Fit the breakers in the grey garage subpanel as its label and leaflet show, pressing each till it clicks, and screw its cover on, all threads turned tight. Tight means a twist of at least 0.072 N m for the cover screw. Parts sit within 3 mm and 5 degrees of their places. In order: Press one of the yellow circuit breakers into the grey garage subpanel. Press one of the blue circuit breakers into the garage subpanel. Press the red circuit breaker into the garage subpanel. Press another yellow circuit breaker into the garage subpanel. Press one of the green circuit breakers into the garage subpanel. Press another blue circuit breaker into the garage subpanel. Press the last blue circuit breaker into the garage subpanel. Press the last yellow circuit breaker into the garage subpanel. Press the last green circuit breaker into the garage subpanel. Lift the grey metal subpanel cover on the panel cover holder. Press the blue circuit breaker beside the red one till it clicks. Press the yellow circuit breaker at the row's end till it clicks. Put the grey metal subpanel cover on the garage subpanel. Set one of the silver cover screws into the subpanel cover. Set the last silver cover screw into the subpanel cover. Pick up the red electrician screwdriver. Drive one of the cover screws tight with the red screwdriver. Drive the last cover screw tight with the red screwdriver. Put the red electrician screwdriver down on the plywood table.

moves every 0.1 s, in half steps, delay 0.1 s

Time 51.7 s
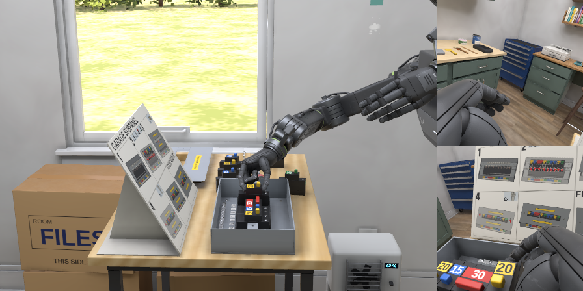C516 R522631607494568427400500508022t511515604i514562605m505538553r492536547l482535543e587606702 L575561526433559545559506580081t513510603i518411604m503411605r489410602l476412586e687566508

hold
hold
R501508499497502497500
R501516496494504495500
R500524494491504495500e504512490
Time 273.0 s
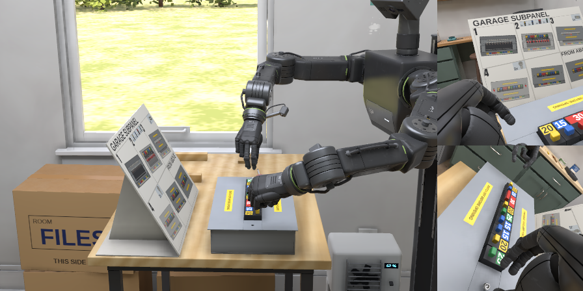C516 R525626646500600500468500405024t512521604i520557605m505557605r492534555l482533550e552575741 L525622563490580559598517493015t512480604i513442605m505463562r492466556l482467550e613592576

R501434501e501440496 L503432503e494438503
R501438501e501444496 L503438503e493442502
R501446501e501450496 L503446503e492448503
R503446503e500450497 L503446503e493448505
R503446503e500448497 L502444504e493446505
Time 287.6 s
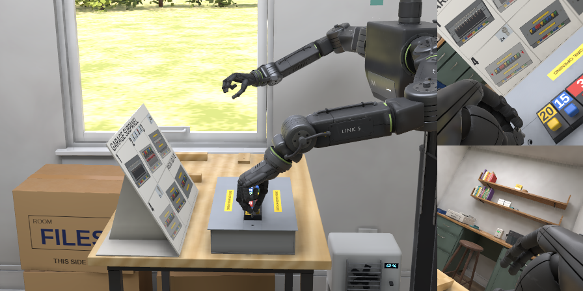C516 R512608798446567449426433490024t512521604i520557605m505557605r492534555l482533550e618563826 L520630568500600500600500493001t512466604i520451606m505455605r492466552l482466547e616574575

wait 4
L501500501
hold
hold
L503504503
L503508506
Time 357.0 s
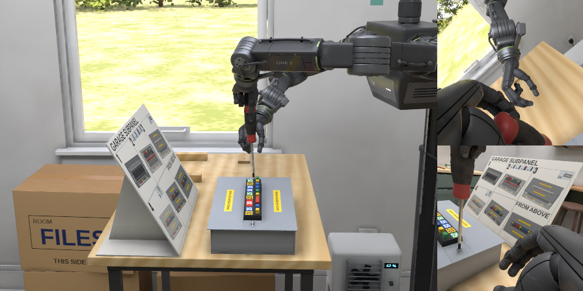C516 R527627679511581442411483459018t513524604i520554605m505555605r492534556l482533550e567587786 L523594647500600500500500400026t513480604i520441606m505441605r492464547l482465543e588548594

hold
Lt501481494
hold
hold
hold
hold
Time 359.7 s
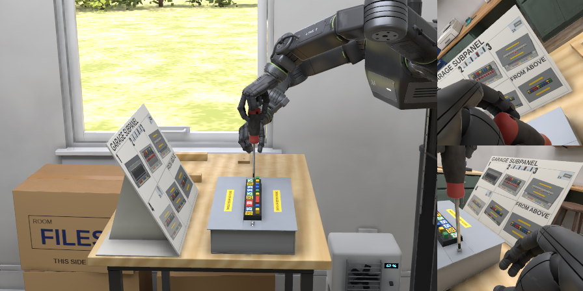C516 R528627679511581442411483459018t513524604i520554605m505555605r492534556l482533550e567587786 L525594645501600500600499500026t512480604i520442605m505441605r492464547l482465543e598529591

L490500502502646504500
L492500506503644506500e492590474
L492500509504646504500
L495502509504652501500
L496504510503656500500
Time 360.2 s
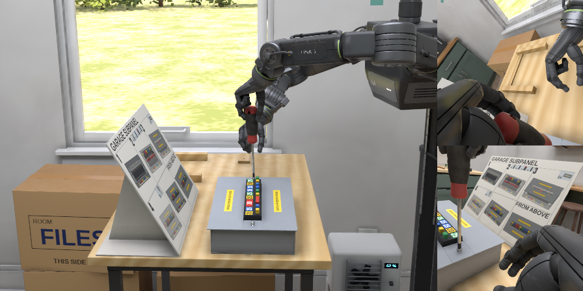C516 R527627679511581442411483459018t513524604i520554605m505555605r492534556l482533550e567587786 L523594645501600499564499423026t513480604i521442605m505442605r492464547l482465543e599541585

L501500511503630500500
L502496510504580501500
L503494506503526500500t501480494m500511496e487504515
L504494501501484501500
L506494497501446501500
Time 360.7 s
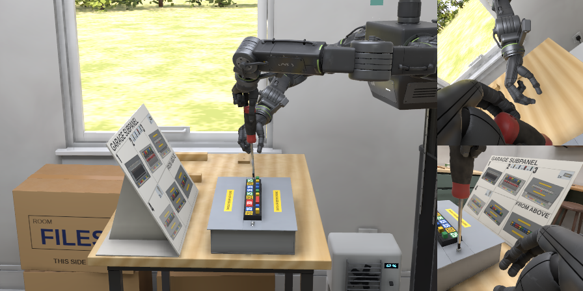C516 R527627679511581442411483459018t513524604i520554605m505555605r492534556l482533550e567587786 L523594647500600500508500400026t513480604i521442606m505442605r492464547l482465543e589550592

L505494494503410500500e550470459
L505494491504384501500e559454459
L507494493503368503500
L508494494503362503500
L510494495502360504500
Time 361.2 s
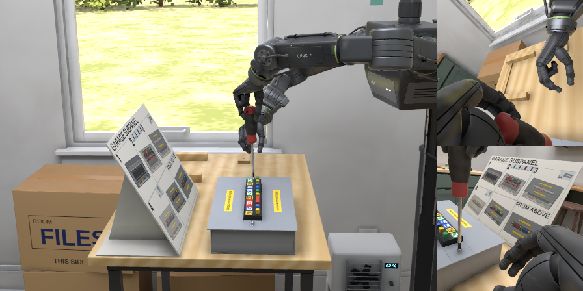C516 R527627679511581442411483459018t513524604i520554605m505555605r492534556l482533550e567587786 L523594645501600499574499433026t513480604i521442606m505442605r492464547l482465543e599540585

L510494498502358504500
L511496499500358506500
L510496501499358504500e455452559
L510496501499358501500e439456577
L507498501499382501500
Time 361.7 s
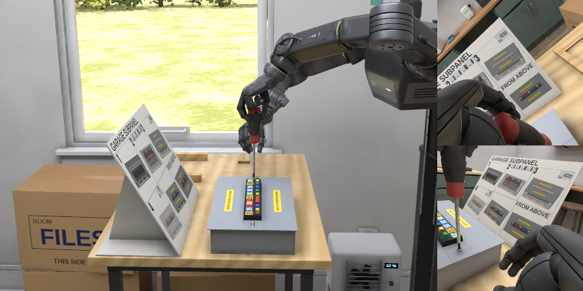C516 R527627679511581442411483459018t513524604i520554605m505555605r492534556l482533550e567587786 L525594644501600500599499511026t513480604i521442606m505442605r492464547l482465543e598532589

L507504501
L503506500496492502500
L497504497497558503500
L493502496497610503500e548528441
L490502496500638503500e555536434
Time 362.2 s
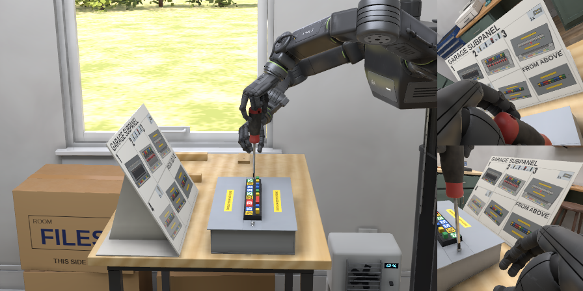C516 R527627679511580442411482459018t513524604i520554605m505555605r492534556l482533550e567587785 L525594645500600500594500533026t512480604i521442606m505442605r492464547l482465543e593528596

L490502499500648503500e545540444
L490500502502644504500e526548459
L492500503503640506500e503558476
L492500506504642504500e480570492
L493502510503648503500e455576514
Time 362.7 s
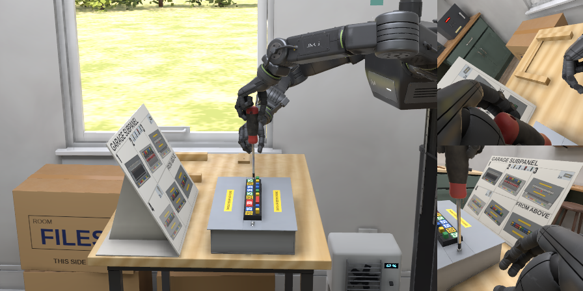C516 R528627679511581442411483459018t513524604i520554605m505555605r492534556l482533550e567587785 L524594645501600499576499435026t512480604i521442605m505442605r492464547l482465543e599538586

L495502512503652500500e431570540
L499502513503644500500
L501502511503606500500
L503502508504562501500
L503502506503528500500
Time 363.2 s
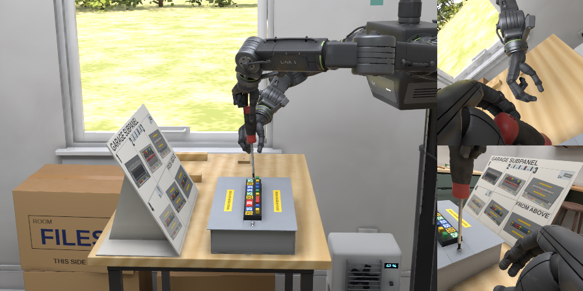C516 R527627679511581442411483459018t513524604i520554605m505555605r492534556l482533550e567587785 L523594646500600499508499400026t512480604i521442605m505442605r492464547l482465543e590547592

L504502501
hold
hold
L501498501500496500500t503480494
L503494500500488500500
L503492500500474500500
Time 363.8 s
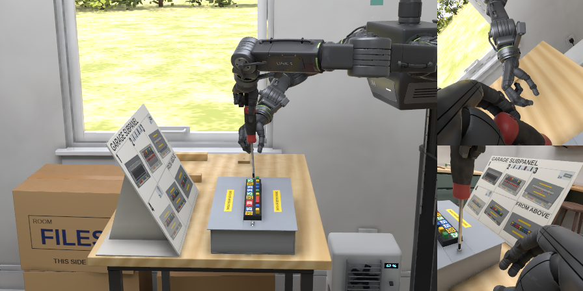C516 R527627679511581442411483459018t513524604i520554605m505555605r492534556l482533550e567587786 L523594647500600500501500400026t512480604i521442605m505442605r492464547l482465543e588548593

L504492498501456501500
L504492496503424500500e544476464
L505494494504396501500e556458459
L507496493503374503500e561436466
L508496491503364503500e550422483
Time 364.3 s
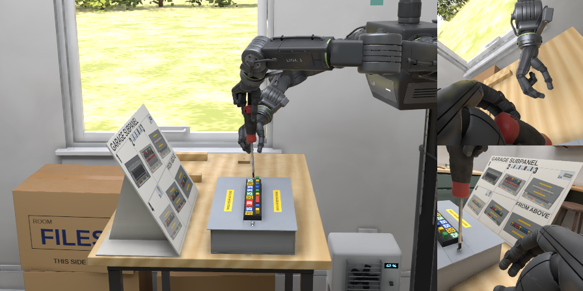C516 R527627679511581442411483459018t513524604i520554605m505555605r492534556l482533550e567587786 L523594646501600499544499410026t513480604i521442606m505442605r492464547l482465543e596542587

L510494492503362503500e534422501
L510494495502364504500e512440514
L510494498502362504500e489450530
L510496498499360504500e467456548
L510496501499358504500e448454569
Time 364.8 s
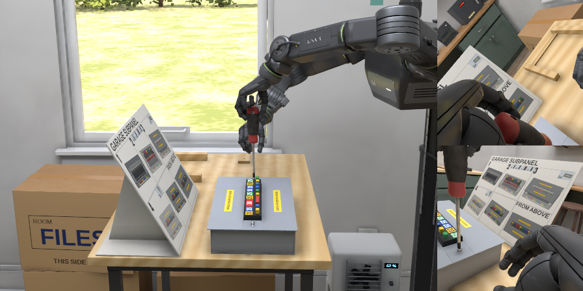C516 R527627679511581442411483459018t513524604i520554605m505555605r492534556l482533550e567587786 L525594644501600500598499481026t513480604i521442606m505442605r492464547l482465543e599530589

L511498502497362503500e439454585
L507500504497400503500e450468570
L504506501496450502500e470484543
L499504499496520502500
L496504496497582503500
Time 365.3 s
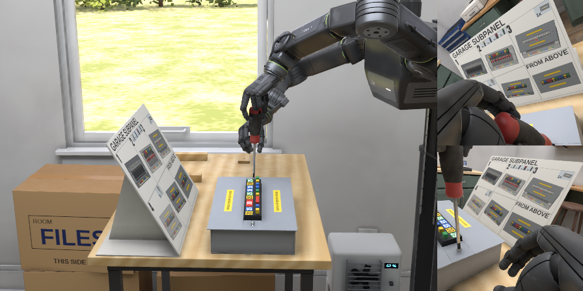C516 R527627679511580442411483459018t513524604i520554605m505555605r492534556l482533550e567587786 L526594645500600500588500548026t513480604i521442606m505442605r492464547l482465543e592525599

L491502495499624501500
L490502496500644503500
L490502499502648504500
L490500505503644506500e516578455
L492500506504644504500e492592474
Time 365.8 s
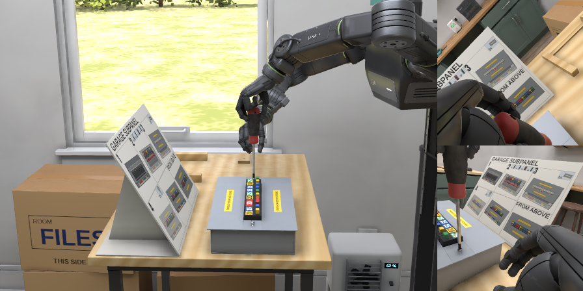C516 R528627679511581442411483459018t513524604i520554605m505555605r492534556l482533550e567587785 L525594645501600500595499469026t513480604i521442606m505442605r492464547l482465543e600534587

L492500509504648504500e469594496
L495502509503652503500e443584524
L498502511503656500500e422568553
L501500511503624500500e432546554
L502494510503574500500
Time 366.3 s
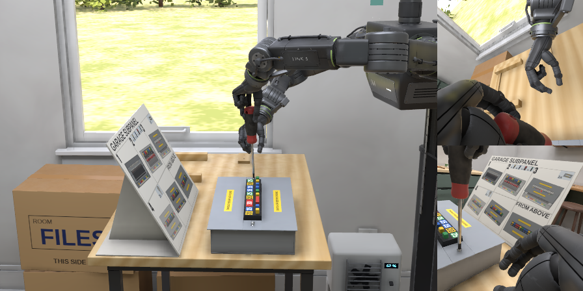C516 R527627679511581442411483459018t513524604i520554605m505555605r492534556l482533550e567587785 L523594646501600498527498404026t513480604i521442606m505442605r492464547l482465543e591548590

L503492506504520501500
L504492501503480500500
L507494495501444501500
L505494494501408501500e549472461
L505496491503382503500e562450459
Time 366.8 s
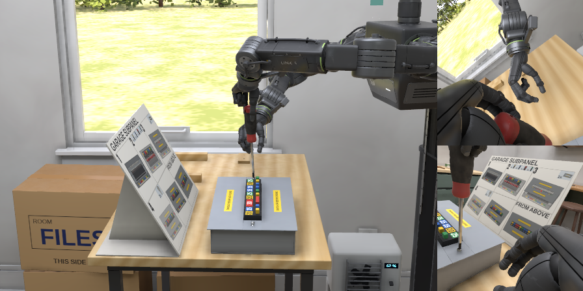C516 R527627679511581442411483459018t513524604i520554605m505555605r492534556l482533550e567587786 L523594646501600499524499403026t513480604i521442606m505442605r492464547l482465543e593547589

L505494491503368503500e554432473
L508494494504364504500e541422491
L510494495504362504500e520424510
L510494498502362504500e499430528
L511496499500362503500e475444545
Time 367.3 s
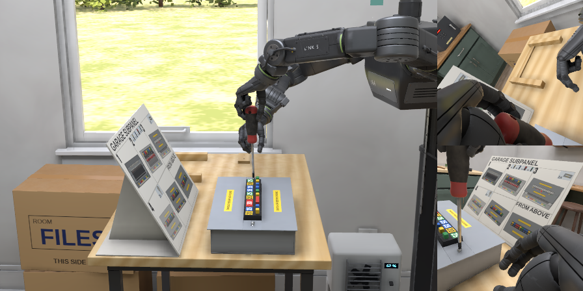C516 R527627679511581442411483459018t513524604i520554605m505555605r492534556l482533550e567587786 L524594644501600500590499457026t513480604i521442606m505442605r492464547l482465543e600534586

L511496499499360501500t501480494e455452562
L510496501499358501500e442450582
L509500502497382503500e444458579
L507504501
L503506500496490502500
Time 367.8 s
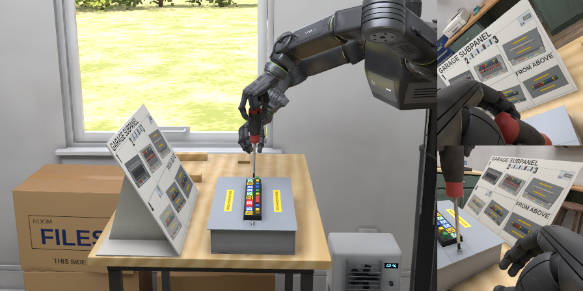C516 R527627679511581442411483459018t513524604i520554605m505555605r492534556l482533550e567587785 L526594644500600501591499543026t513480604i521442606m505442605r492464547l482465543e592525598

L496504496497558503500
L493502496499610501500
L490502496500638503500
L490502499500648503500
L490500502502646504500
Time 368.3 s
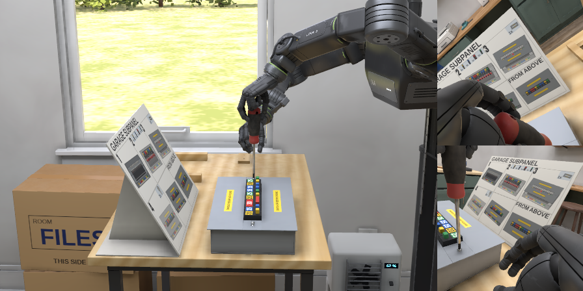C516 R528627679511581442411483459018t513524604i520554605m505555605r492534556l482533550e567587786 L525595645501600500600499506026t512480604i521442606m505442605r492464547l482465543e597529591

L492500506503644506500e503582467
L492500509504646504500
L495502509504650501500
L496502510503654500500
L499502510503642500500e421548560
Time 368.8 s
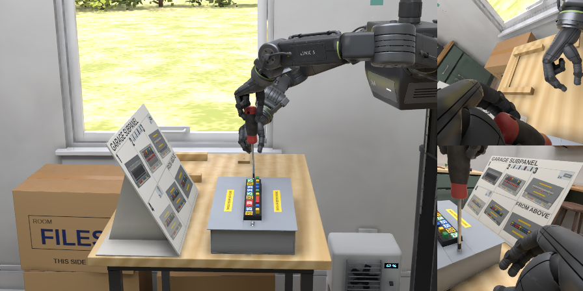C516 R527627679511581442411483459018t513524604i520554605m505555605r492534556l482533550e567587786 L523595645501600498553498415026t512480604i521442606m505442605r492464547l482465543e595546587

L501502511504602501500e439526553
L503502508504558501500
hold
hold
hold
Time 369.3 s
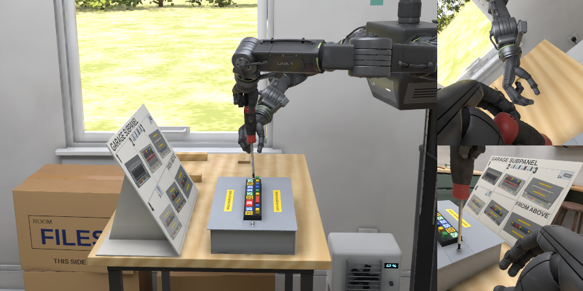C516 R527627679511581442411483459018t513524604i520554605m505555605r492534556l482533550e567587786 L523595647500600500502500400026t512480604i521442605m505442605r492464547l482465543e588549593

hold
L501498501500496500500
L501494501500488500500
L503492500501474499500
L503492497503456500500
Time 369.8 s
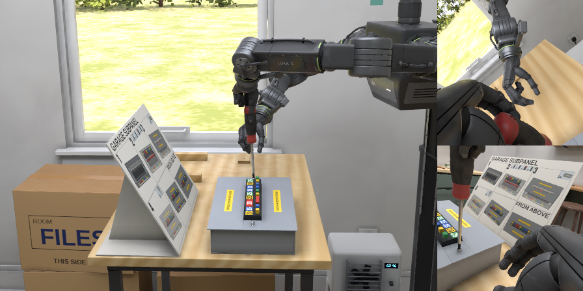C516 R527627679511581442411483459018t513524604i520554605m505555605r492534556l482533550e567587786 L523594647500600500506500400026t512480604i521442606m505442605r492464547l482465543e589548592

L504492496503424500500e544476464
L505494494501396501500e556458459
L507496493503374503500e558440466
L508494491503364503500e552422482
L510494492504362504500e534428498
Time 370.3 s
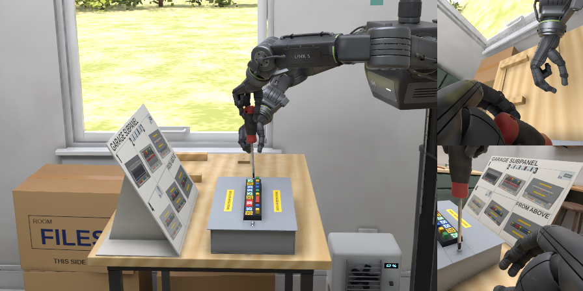C516 R527627679511581442411483459018t513524604i520554605m505555605r492534556l482533550e567587786 L523594645501600499560499420026t512480604i521442606m505442605r492464547l482465543e596543587

L510494495502364504500e512440514
L510496498502362504500
L511496499499360504500
L510496501500358503500e448456566
L510496504499364501500e439452585
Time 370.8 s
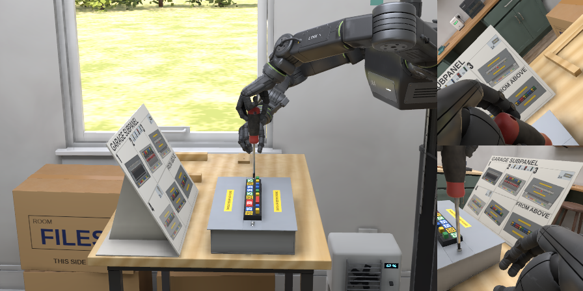C516 R527627679511581442411483459018t513524604i520554605m505555605r492534556l482533550e567587786 L525594644501600501600499510026t512480604i521442606m505442605r492464547l482465543e597530591

L509500502497400500500
L504504501496450502500
L499504499496520502500
L496502496497582503500
L493502496499624504500
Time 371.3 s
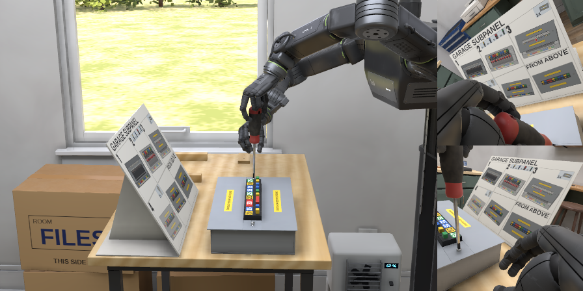C516 R527627679511580442411482459018t513524604i520554605m505555605r492534556l482533550e567587786 L525594645500600500594500535026t512480604i521442606m505442605r492464547l482465543e594527596

L490502496500644503500
L490502499502648504500
L490500505502644504500
L490500508504644504500t503480494i498508498e492586476
L493500510504646504500
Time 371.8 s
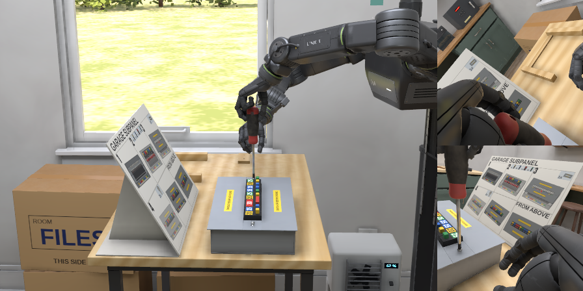C516 R527627679511581442411483459018t513524604i520554605m505555605r492534556l482533550e567587786 L524595645501600499582499443026t512480604i521442605m505442605r492464547l482465543e600537586

L495502509504652501500
L498502511503654500500
L501498511503624500500
L502494510504574501500e458522537
L503492506503520500500e488498513
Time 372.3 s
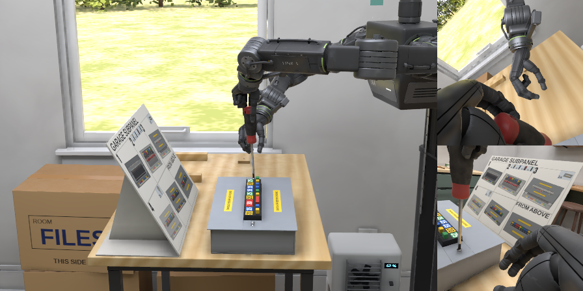C516 R527627679511581442411483459018t513524604i520554605m505555605r492534556l482533550e567587785 L523594646500600499509499400026t513480604i520441605m505442605r492464547l482465543e589550592

L506492500503480500500
L507492495501442501500
L505494494501408501500
L505496491501382501500e559456459
L507496493503368503500e555436472
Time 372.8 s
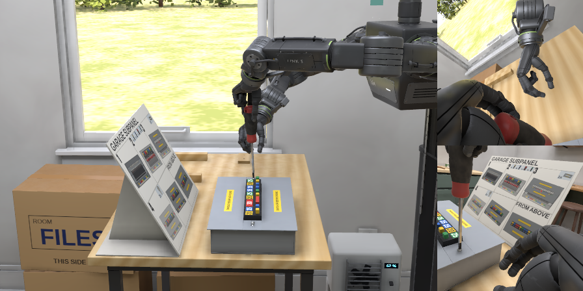C516 R527627679511581442411483459018t513524604i520554605m505555605r492534556l482533550e567587786 L523594645500600499546499411026t513480604i520441605m505442605r492464547l482465543e595546587

L508494494504362504500e541424491
L510494495503360506500
L510494498502358504500
L511496499500358503500
L510496501500358503500e454450563
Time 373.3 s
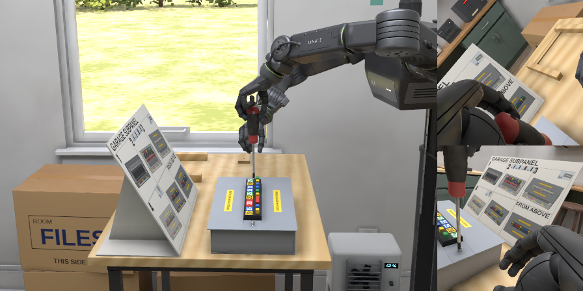C516 R527627679511581442411483459018t513524604i520554605m505555605r492534556l482533550e567587786 L525594644501600500599499485026t513480604i520441605m505442605r492464547l482465543e599533588

L510496501499358501500e439446585
L507500501497386503500
L507504501t501480494
L503506500496498502500
L497504497497566503500
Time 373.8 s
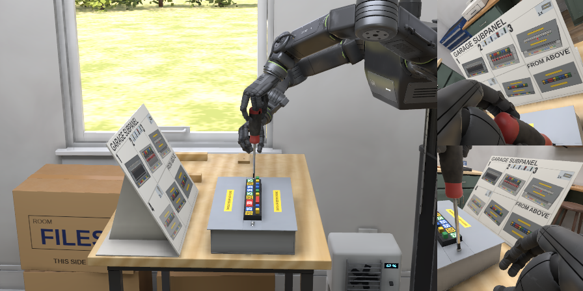C516 R527627679511580442411483459018t513524604i520554605m505555605r492534556l482533550e567587785 L526594645500600500587500548026t513480604i520441605m505442605r492464547l482465543e592526598

L493502496499614501500
L490502496500642503500
L490500499500646503500
L490500502503644506500
L492500506503640506500e502558477
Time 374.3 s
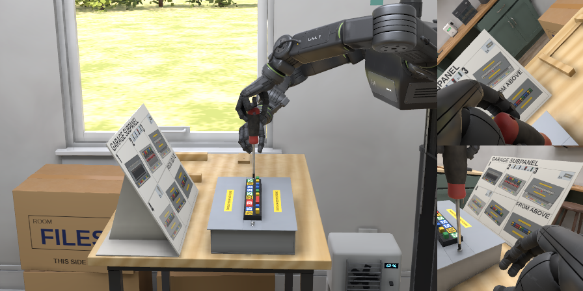C516 R528627679511581442411483459018t513524604i520554605m505555605r492534556l482533550e567587785 L525595644501600499597499475026t512480604i520442605m505442605r492464547l482465543e599532588

L493500507504642504500e477566495
L493500510503648503500
L495502512503652500500
L498502511503642500500
L501502511503602500500
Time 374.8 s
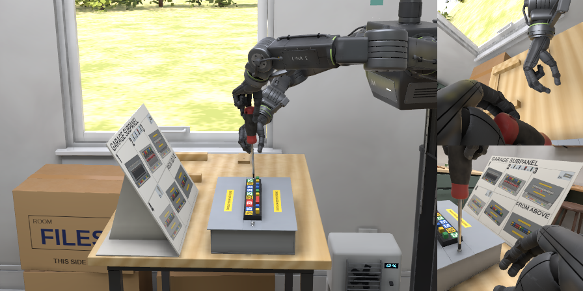C516 R527627679511581442411483459018t513524604i520554605m505555605r492534556l482533550e567587786 L523595645501600498534498406026t512480604i520442605m505442605r492464547l482465543e595544588

L503502508504558501500
hold
hold
hold
hold
